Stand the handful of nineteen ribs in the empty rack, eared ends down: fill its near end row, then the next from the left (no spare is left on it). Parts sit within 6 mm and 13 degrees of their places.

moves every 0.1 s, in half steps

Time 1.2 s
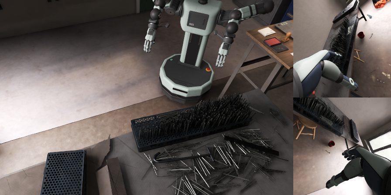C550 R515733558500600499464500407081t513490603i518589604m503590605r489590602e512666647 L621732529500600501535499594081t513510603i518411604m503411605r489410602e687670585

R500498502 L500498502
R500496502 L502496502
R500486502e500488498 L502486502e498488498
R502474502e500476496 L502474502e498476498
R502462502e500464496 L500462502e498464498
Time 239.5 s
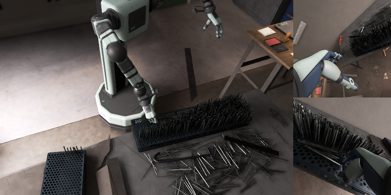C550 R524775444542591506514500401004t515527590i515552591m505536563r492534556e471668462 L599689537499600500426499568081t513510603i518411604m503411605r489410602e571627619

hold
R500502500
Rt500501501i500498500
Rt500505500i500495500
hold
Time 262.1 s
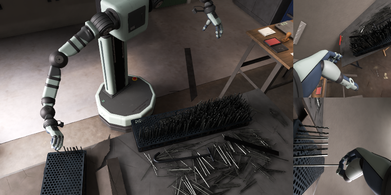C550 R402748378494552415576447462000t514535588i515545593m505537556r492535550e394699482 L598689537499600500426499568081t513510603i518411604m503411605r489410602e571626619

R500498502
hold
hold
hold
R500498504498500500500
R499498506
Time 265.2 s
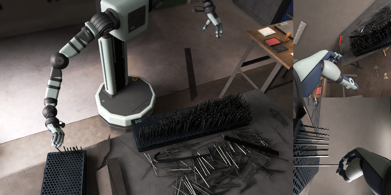C550 R402748382493543410576443467000t514535588i515545593m505537556r492535550e394703484 L598689537499600500426499568081t513510603i518411604m503411605r489410602e571626619

hold
R501496506
R502496504498500500500
R500498504
R499502506498500500500
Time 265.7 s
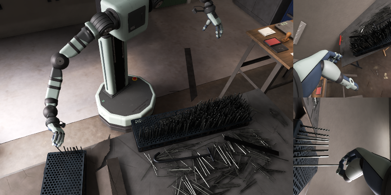C550 R402748382493541409576443469000t514535588i515545593m505537556r492535550e394704485 L598689537499600500426499568081t513510603i518411604m503411605r489410602e571626619

R499506506498500500500
R500512504
R500512504
R502510504
hold
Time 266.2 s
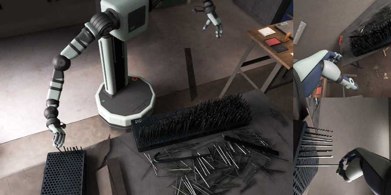C550 R402751383493540409576442469000t514535588i515545593m505537556r492535550e395708486 L598689537499600500426499568081t513510603i518411604m503411605r489410602e571626619

hold
R500498502
hold
hold
hold
R499500506496500502500
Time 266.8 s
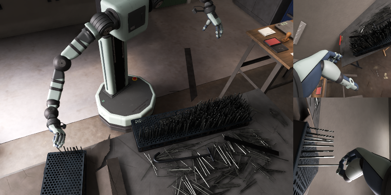C550 R402751383493540409576442469000t514535588i515545593m505537556r492535550e395708486 L598689537499600500426499568081t513510603i518411604m503411605r489410602e571626619

R501504508492500501500
R501508510490500501500
R501508510490500501500
R501506510490502501500
R501506510490502501500e513528509
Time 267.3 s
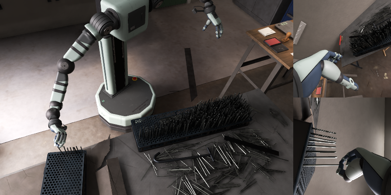C550 R402753385492533406576441473000t514535588i515545593m505537556r492535550e399715488 L598689537499600500426499568081t513510603i518411604m503411605r489410602e571626619

R501506508490500501500e515526510
R501506508492500501500
Rt501498501i501498497m500500501r500500501
R500500504t501494502i500504498m500499504r500499504
Rt500491502i499508498m500500504r500499505
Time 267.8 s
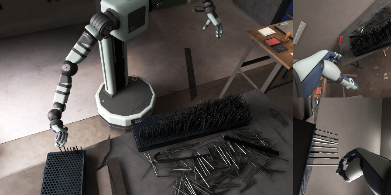C550 R402755386492528404577440476000t514533589i516546593m505537557r492535551e401719489 L598689537499600500426499568081t513510603i518411604m503411605r489410602e571627619

Rt500491503i499508499m500500505
Rt500494501m500500502
Rm500500502r500500501
Rt500499500m500500502
hold
hold
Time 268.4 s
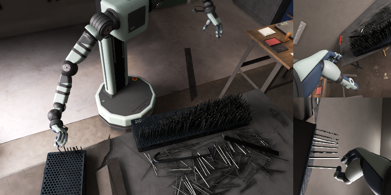C550 R402755386492528404577440476008t515525591i515554592m505537562r492534555e401720489 L598689537499600500426499568081t513510603i518411604m503411605r489410602e571627619

Re493498505
R500494502
R502490502
R500482502
R500480502
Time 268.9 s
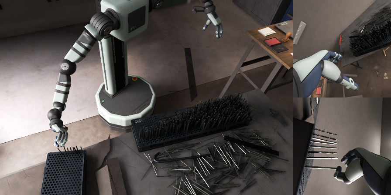C550 R402753386492528404577440476008t514525591i515554592m505537563r492534555e399718490 L598689537499600500426499568081t513510603i518411604m503411605r489410602e571627619

R500484502
hold
hold
hold
R499480508t500497500i500503500
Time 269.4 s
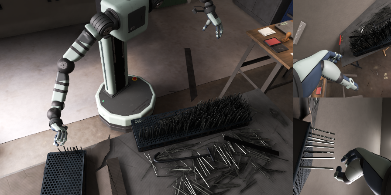C550 R402752386492528404577440476008t514525591i515554592m505537563r492534555e397716490 L598689537499600500426499568081t513510603i518411604m503411605r489410602e571627619

R502464516t499493500i499507500
R515454528504500498500t499491500i499510500
R529454535510502497500t499491500i498511500e465388472
R547462537515504493500t499489501i499511501e495374445
R564480540521506492500t499488506i499511506e543380412
